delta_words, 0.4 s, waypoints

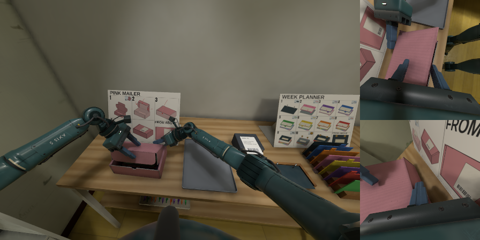R -129 505 457, -86 50 7, 32 42 85, 0. L -194 434 351, 52 86 -1, -7 3 -100, 56. Base. Head -4 38. Camera 570, 0 61 79, 100 0 0

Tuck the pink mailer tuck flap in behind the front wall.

R left 1 down 1 near 1 tipaway 0 open 1 L right 1 down 9 near 2 tipaway 5 close 1 B500500500
